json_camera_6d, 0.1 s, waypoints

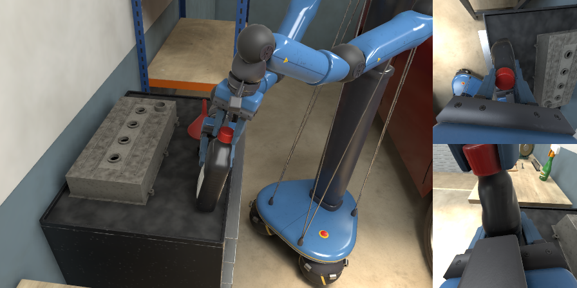R -2 49 858, -9 85 -52, -97 -19 -14, 60. L 24 -24 781, -24 77 60, -89 -42 19, 38. Camera 675, 3 -79 -61
{"right": {"position": [-0.002, 0.049, 0.858], "rotation": [0.220, -0.491, -0.843, -0.971, -0.193, -0.141], "gripper": 0.060}, "left": {"position": [0.024, -0.024, 0.781], "rotation": [-0.395, 0.486, -0.779, -0.887, -0.421, 0.187], "gripper": 0.038}}

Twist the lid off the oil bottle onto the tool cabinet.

{"right": {"position": [0.001, 0.050, 0.852], "rotation": [0.222, -0.492, -0.842, -0.971, -0.194, -0.143], "gripper": 0.050}, "left": {"position": [0.026, -0.022, 0.775], "rotation": [-0.395, 0.484, -0.781, -0.887, -0.422, 0.188], "gripper": 0.029}}
